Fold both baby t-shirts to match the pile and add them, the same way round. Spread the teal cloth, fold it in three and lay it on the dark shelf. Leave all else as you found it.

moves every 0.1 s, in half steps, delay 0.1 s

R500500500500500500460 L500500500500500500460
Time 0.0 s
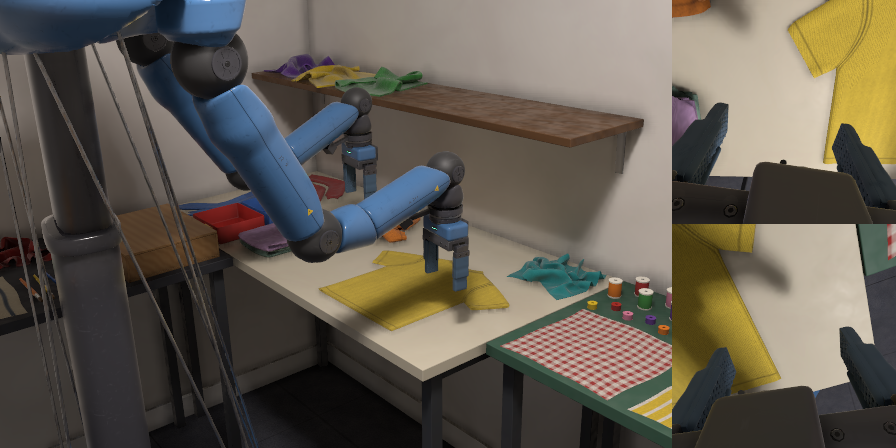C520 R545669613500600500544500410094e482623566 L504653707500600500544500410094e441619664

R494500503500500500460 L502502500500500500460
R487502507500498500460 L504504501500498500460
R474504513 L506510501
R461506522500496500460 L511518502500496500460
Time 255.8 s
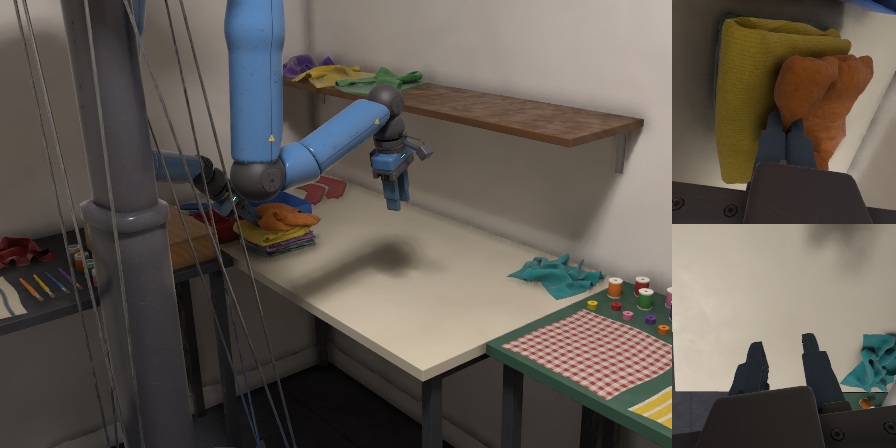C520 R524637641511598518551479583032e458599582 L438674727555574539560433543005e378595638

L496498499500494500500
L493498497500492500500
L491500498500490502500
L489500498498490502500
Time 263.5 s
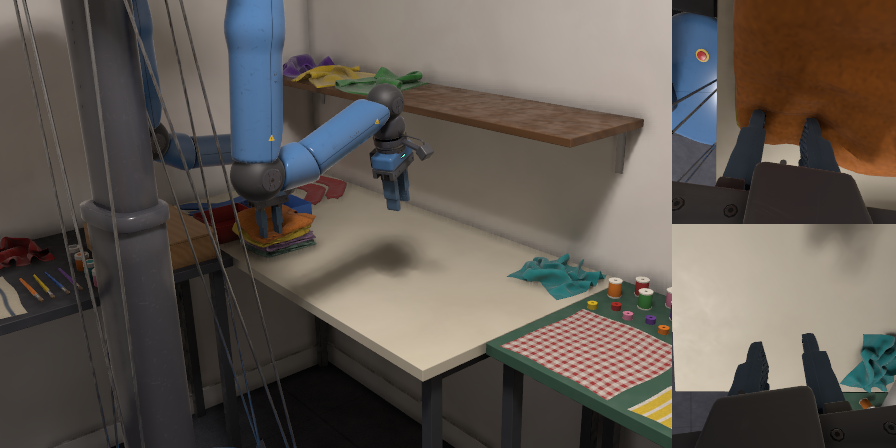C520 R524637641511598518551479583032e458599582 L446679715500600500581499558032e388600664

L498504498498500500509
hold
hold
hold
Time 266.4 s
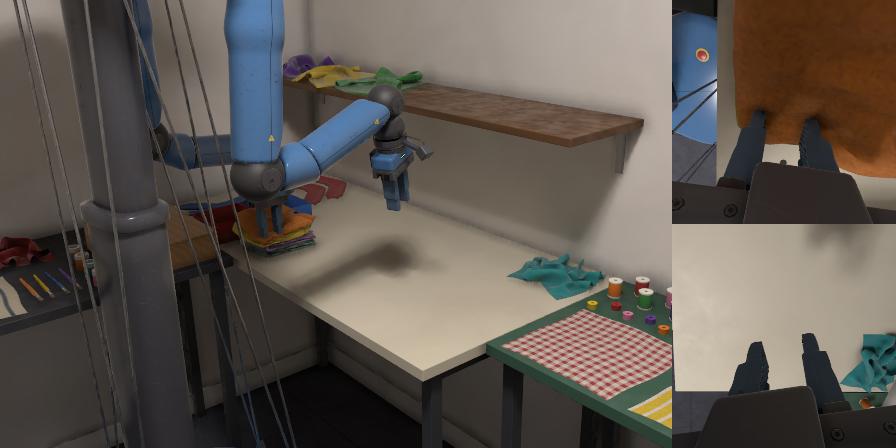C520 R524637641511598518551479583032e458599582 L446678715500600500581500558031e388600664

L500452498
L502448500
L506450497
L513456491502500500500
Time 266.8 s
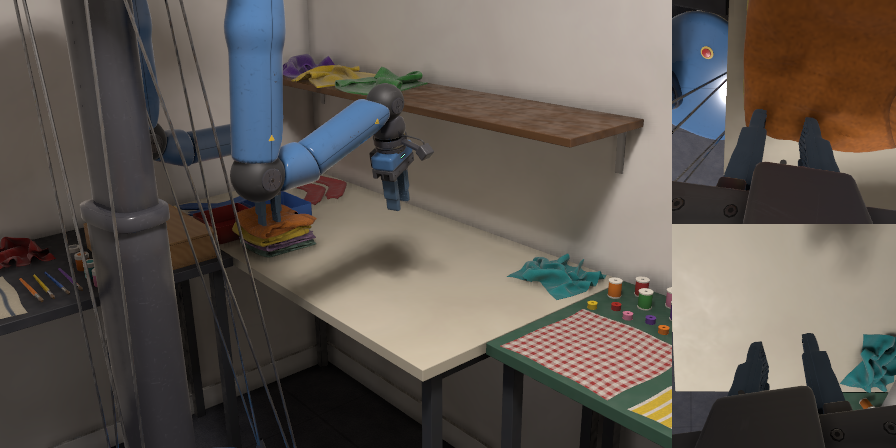C520 R524637641511598518551479583032e458599582 L446669715500600500581500558031e387600662

L522460486
L536460477502500498500
L549460470503500495500
L552464465503500495500
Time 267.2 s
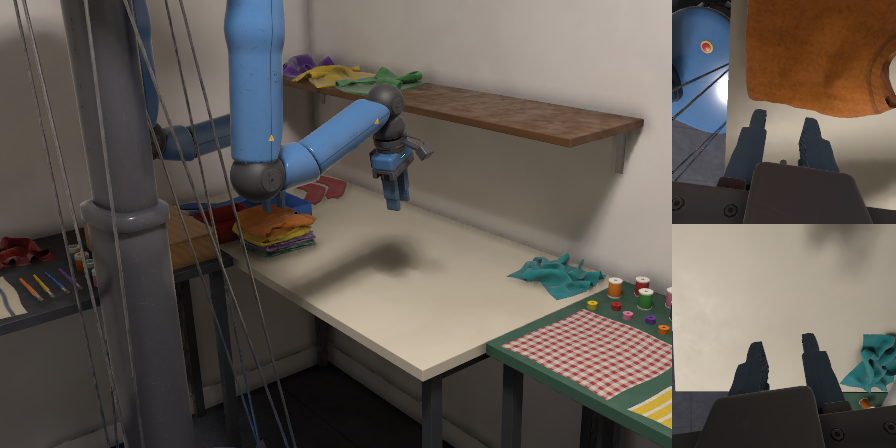C520 R524637641511598518551479583032e458599582 L451659712501600501581498558031e386600663

L548470466503500495500
L537478472501500496500
L527484483501500496500
L515492491
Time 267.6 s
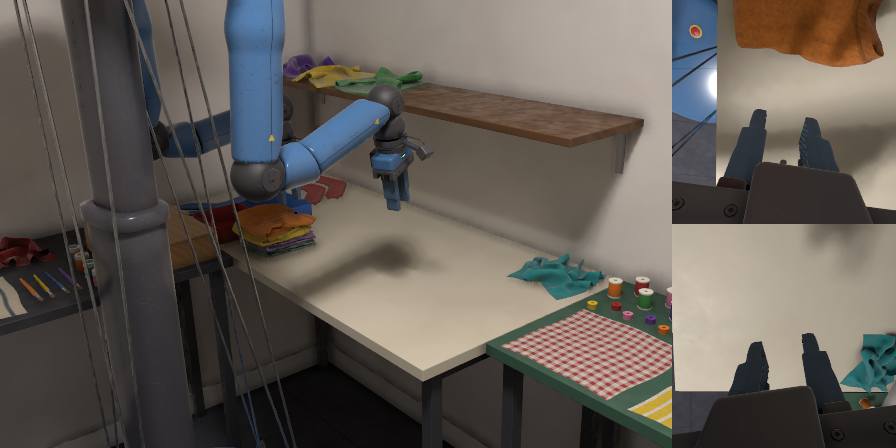C520 R524637641511598518551479583032e458599582 L461652704505600504581494558031e389600664

hold
hold
hold
hold
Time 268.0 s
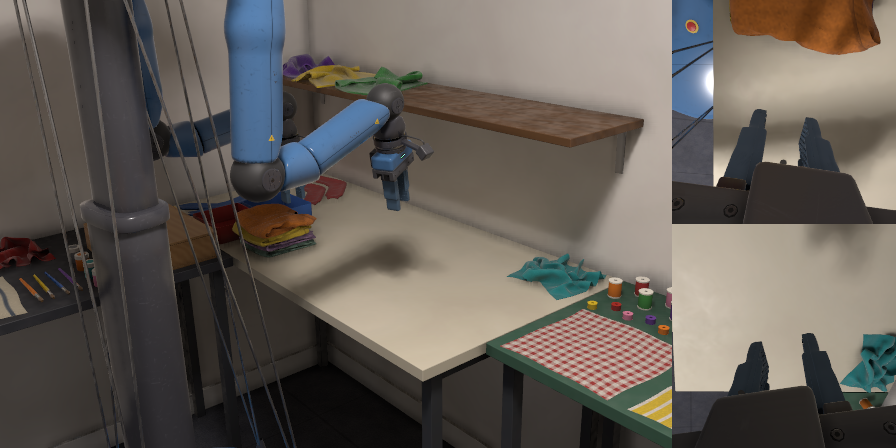C520 R524637641511598518551479583032e458599582 L463651703506600504581493558031e389600665

B501499496
B504496485
B509491469
B514486454
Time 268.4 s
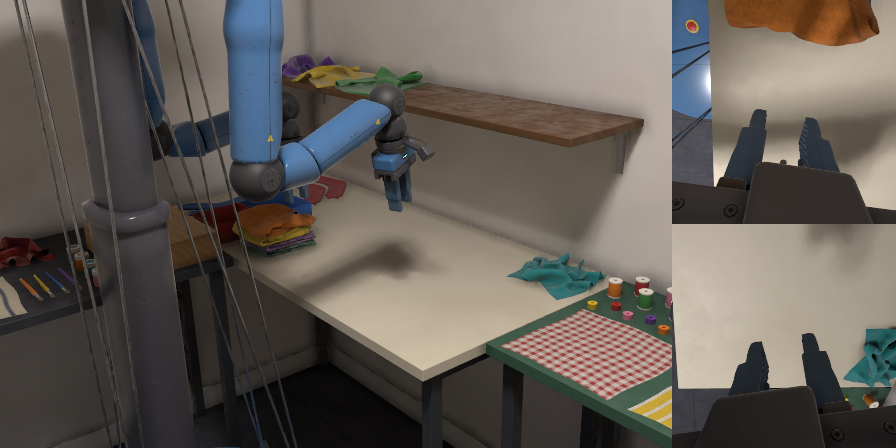C520 R526636638512598517554479582032e458599581 L467651702506600504583493556031e391600665

B517483444
B519481436
L504500499 B520480433
B519480434
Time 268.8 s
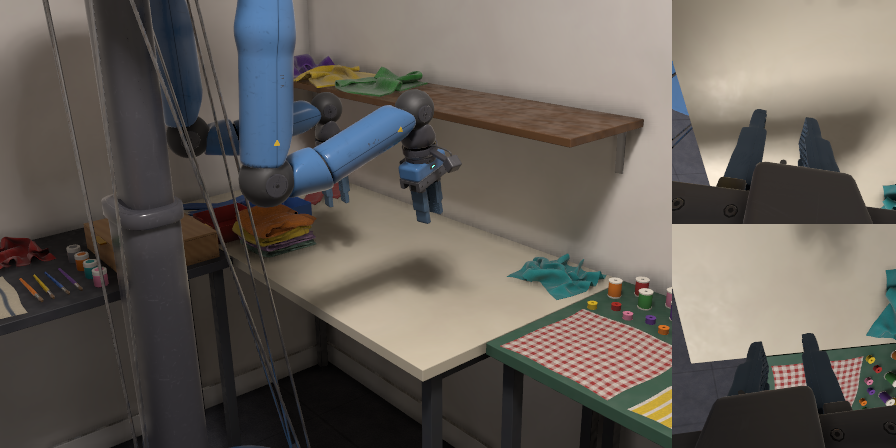C520 R541637617514598515568479570032e462599574 L494652690506600503592493540031e410600668

B517482439
B514485448
B511489461
B507494476
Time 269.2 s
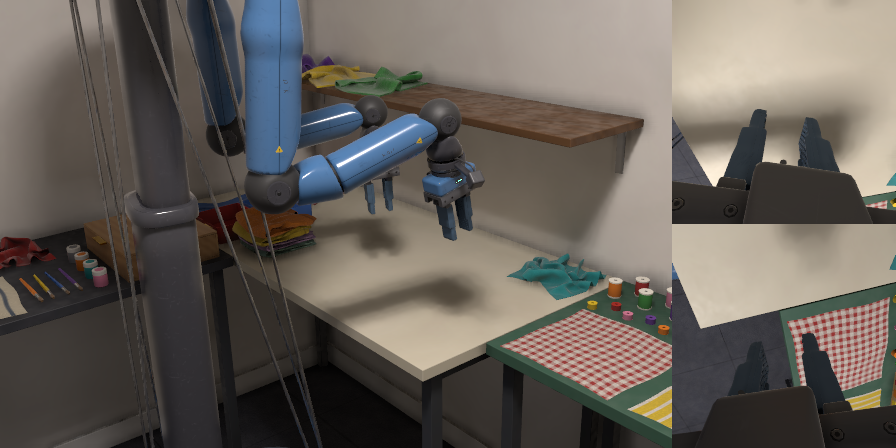C520 R550637593516598513579479557032e465599565 L517652674507600502597493523031e432600667

B503498491
hold
hold
hold
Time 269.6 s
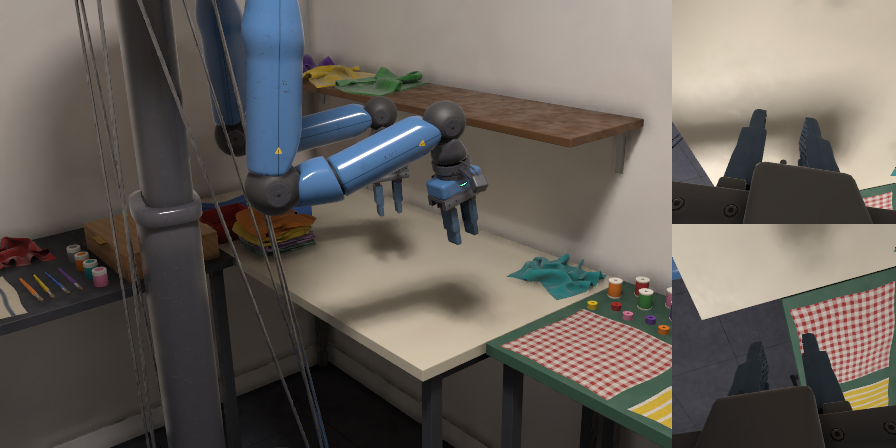C520 R551637590517598512581479555032e466599563 L520652672507600501598493520031e437600666

hold
hold
hold
hold
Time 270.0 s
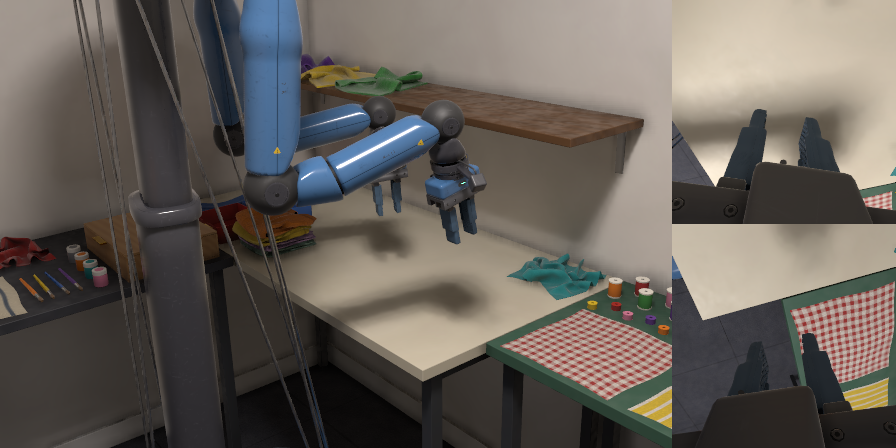C520 R551637590517598512581479555032e466599563 L520652672507600501598493520031e437600666

hold
hold
R500498500500500500508 L500498500500502500509
R502500500 L502498498500504500500
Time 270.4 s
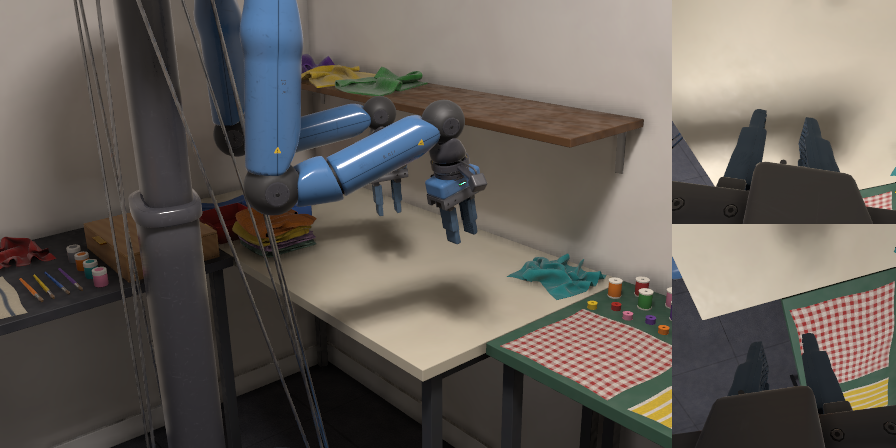C520 R551637590517598512581479555032e466599563 L520651672507600501598493520031e437600666

R504500501 L504498497502508500500
R505500503500502500500 L506496497502512500500
R505500505 L507494497502516500500
R505498507500502500500 L507492495504520499500
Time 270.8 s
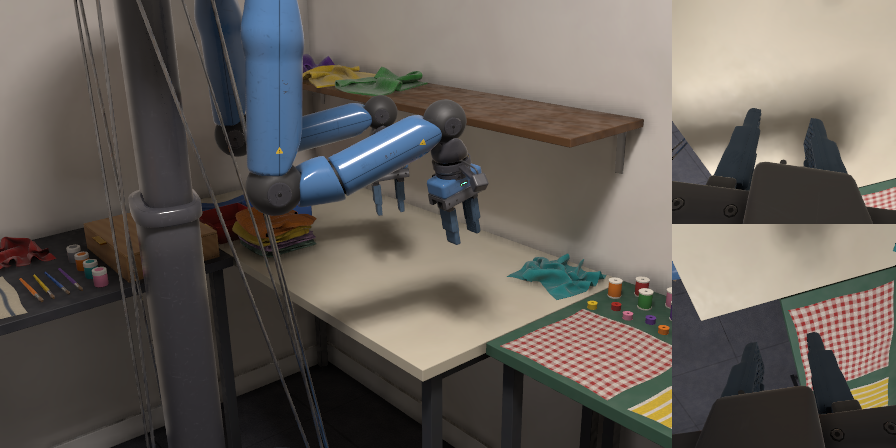C520 R551637590517598512581479554040e467600564 L521651671507600502599493513040e437600666

R508498509502502502500 L507492495504522499500
R508498509502504502500 L509490494504524499500
R510498508 L513490493504526499500
R512498508500502500500 L515490491504530499500
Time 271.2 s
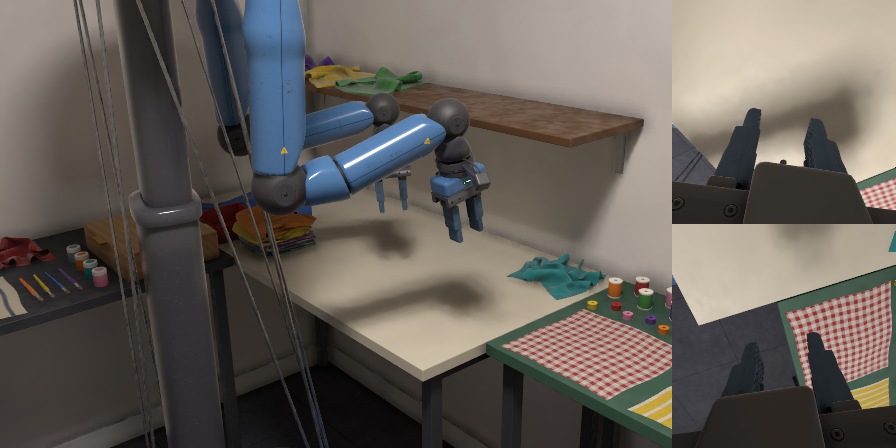C520 R553636592517598512583479552040e469600564 L523649670508600504600492494040e439600666

R512498510502504502500 L515488491504532499500
R512498512502504502500 L513488491506532499500
R512498512500504502500 L513488491506534499500
R515498513500506502500 L515488491506534501500
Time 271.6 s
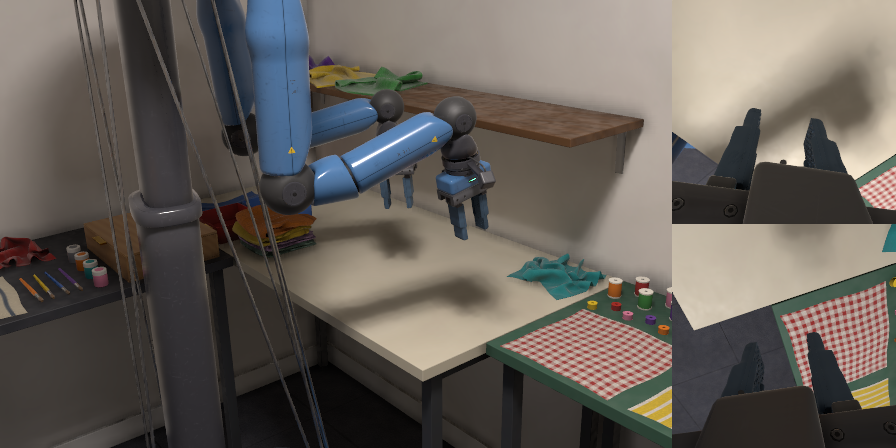C520 R556636595516598513584480550040e472600565 L526646668510599505595492470040e441600666

R515498513502506500500 L517488491506534501500
R515498513502504502500 L517488491504536499500
R517496513502504502500 L515488491504536499500
R517496513502506502500 L517488491506536499500
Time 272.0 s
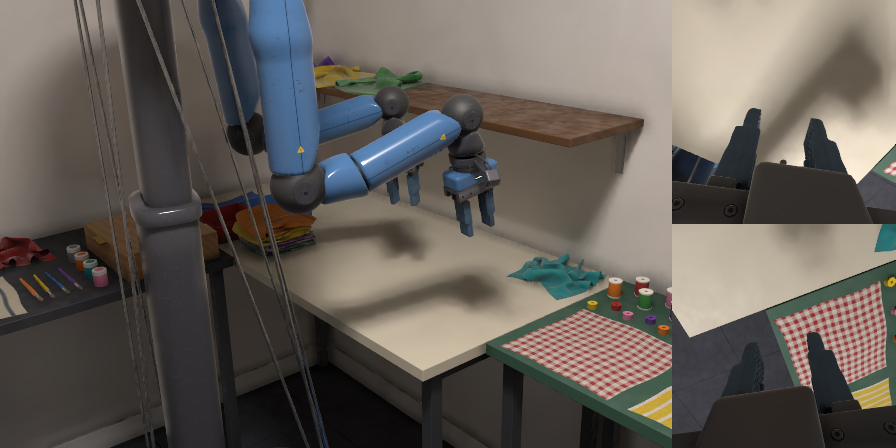C520 R560636598515598513586480546040e477600566 L530644666512599506583494445040e444600666

R515498515502506502500 L517488491506534499500
R518498517502504502500 L517490491506534499500
R517498515502504502500 L515492491506532499500
R517496515502506502500 L515492491504530499500
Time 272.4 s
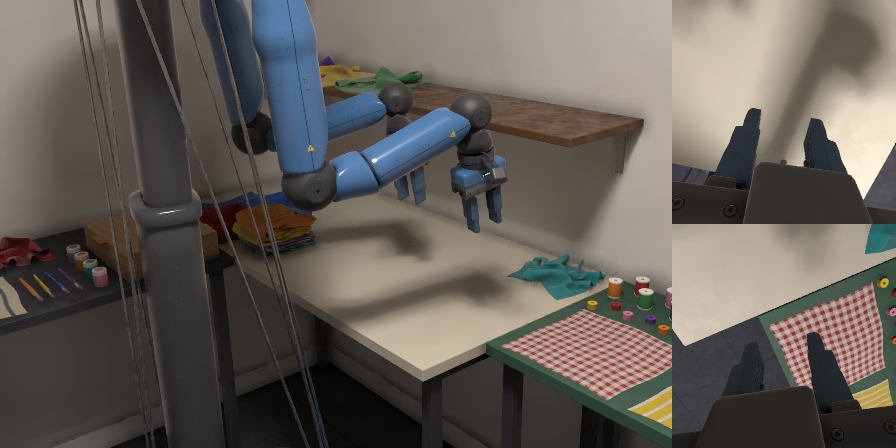C520 R563635601515598514588481543040e482600568 L534641664515599508565496424040e447600666

R517498515500506502500 L515490491504530499500
R517498515500506500500 L515492491504528501500
R517496515502506500500 L516492489504528501500
R517496515502506502500 L518492488506530501500
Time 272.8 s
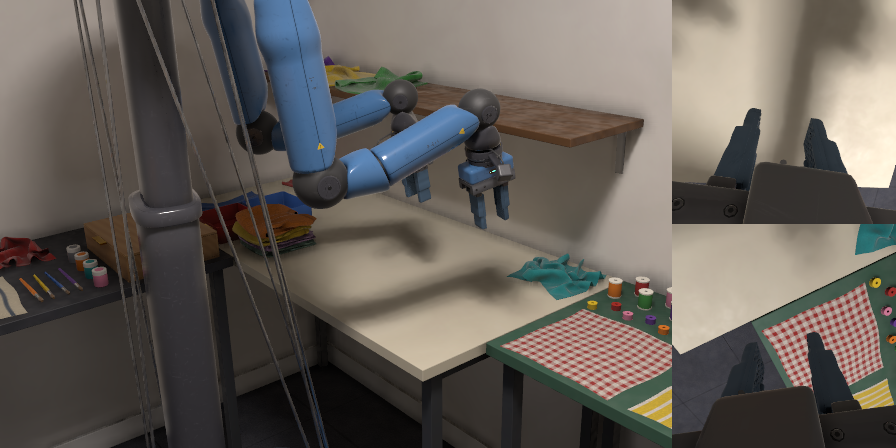C520 R567635604514598514590481539040e486600570 L537640662516598507549499413040e449599665

R517498515502506502500 L518492488506532501500
R517498515502506502500 L520492488506534501500
R517496515502504502500 L520492488506534501500
R515498515502504502500 L522492488506534501500
